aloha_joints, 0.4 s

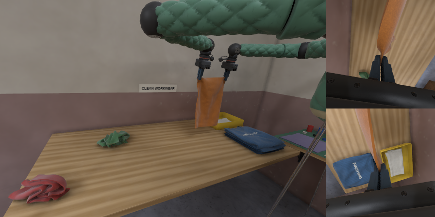R joints 92 39 -94 109 81 -83 -18, 766 -91 467, 17 0 -99, 99 -1 17, 3. L joints 91 44 -92 111 80 -84 -23, 767 152 467, 17 0 -98, -98 0 -17, 4. Torso joints 941. Base. Camera -77 807 531, 87 -41 -28, -40 -91 7
[1.585, 0.775, -1.607, 1.935, 1.400, -1.471, -0.398, 0.04, 1.612, 0.672, -1.642, 1.908, 1.414, -1.454, -0.314, 0.02, 0.941, 0.000, 0.000, 0.000]

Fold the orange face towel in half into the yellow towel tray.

[1.584, 0.777, -1.607, 1.937, 1.398, -1.469, -0.397, 0.02, 1.613, 0.671, -1.642, 1.908, 1.413, -1.454, -0.311, 0.01, 0.941, 0.003, -0.084, -0.001]
